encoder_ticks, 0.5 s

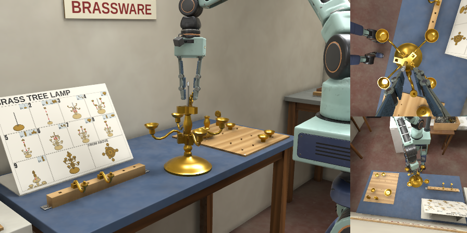R joints 44 43 56 92 -32 67 -96, 541 -39 244, -4 9 -100, 91 42 0, 27. Torso joints 401. Base. Camera -206 958 460, 61 -76 -23, -78 -63 -1
2553,2536,2687,3094,1681,2807,952,27,401,0,0,2048

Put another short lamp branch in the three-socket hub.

2455,2567,2628,2946,1709,2859,1104,27,401,0,0,2048
